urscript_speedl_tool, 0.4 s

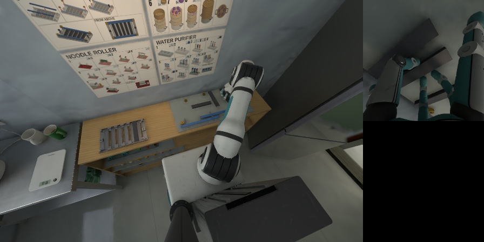R 397 806 726, 0 100 0, -96 0 -30, 37, tips 0 -27 147, 111 -36 131, 15 22 146, -16 21 147, -112 -37 129. Base. Camera 1631, 0 86 51, 100 0 0

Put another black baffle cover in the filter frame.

speedl(in_tool([0.000, 0.001, 0.005, 0.00, 0.00, 0.00]), a=5)
rq_move(206)
set_thumb([0.000, 0.011, 0.000])
set_index([0.000, 0.000, 0.000])
set_middle([-0.005, -0.009, 0.000])
set_ring([0.006, -0.007, 0.000])
set_little([0.000, 0.000, 0.000])
set_base([0.000, 0.000, 0.000])
